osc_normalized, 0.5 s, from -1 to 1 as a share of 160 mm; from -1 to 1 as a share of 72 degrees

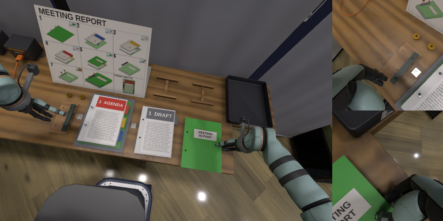R 401 -420 21, 0 72 -69, 0 -69 -72, 4, tips 13 30 104, 18 47 104, 3 46 105. L 380 189 150, -1 -64 -77, -1 -77 64, 81, tips 13 10 103, 18 -89 104, 3 -90 105. Base. Camera 212 -136 679, 43 -5 -90, 12 -99 12

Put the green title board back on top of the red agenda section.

[0.001, 0.019, 0.041, 0.218, -0.004, 0.001, 1.00, 0.000, 0.000, 0.000, 0.000, 0.000, 0.000, -0.002, -0.007, -0.007, 0.000, 0.000, 0.000, 0.000, 0.000, 0.000, -1.00, 0.000, 0.000, 0.000, 0.000, 0.000, 0.000, 0.000, 0.000, 0.000, 0.000, 0.000, 0.000]
